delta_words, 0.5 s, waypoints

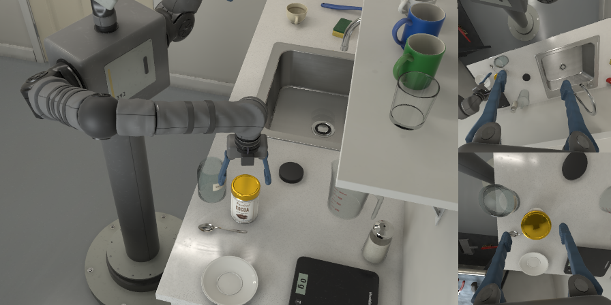R 61 1107 932, 0 100 8, 100 0 3, 110. L 54 738 1284, 0 100 0, 65 0 76, 124. Camera 1276, 1 73 68, 100 -2 0

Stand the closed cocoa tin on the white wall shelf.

R left 33 up 8 near 48 tipaway 36 cw 18 tipright 5 open 9 L right 0
